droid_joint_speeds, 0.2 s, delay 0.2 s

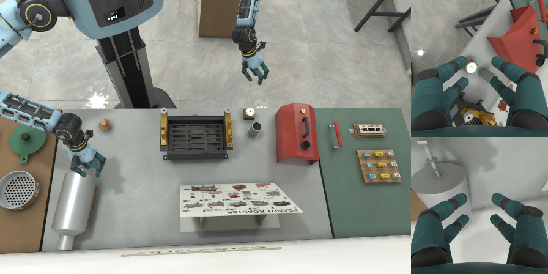R joints 24 80 -57 121 39 -58 3, 420 -362 1015, 39 -13 -91, 60 79 14, 34, tips 19 -25 131, 19 25 131, -19 25 131, -19 -25 131. L joints 63 86 -100 121 30 -53 -104, 422 403 1023, 47 22 -86, 85 18 50, 34, tips 19 25 131, 19 -25 132, -19 -25 131, -19 25 131. Torso joints 913. Base. Camera 803 -208 2026, -25 25 -93, 55 83 8

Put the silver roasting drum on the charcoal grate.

[0.34, -0.49, 0.11, -1.28, 0.77, -0.62, -1.23, 0.70, 0.000, 0.000, 0.000, 0.000, 0.000, 0.000, 0.000, 0.000, 0.000, 0.000, 0.000, 0.000, 0.00, 0.01, 0.00, 0.01, 0.00, 0.00, -0.01, 0.70, 0.000, 0.000, 0.000, 0.000, 0.000, 0.000, 0.000, 0.000, 0.000, 0.000, 0.000, 0.000, 0.000, 0.000, 0.000, 0.00]
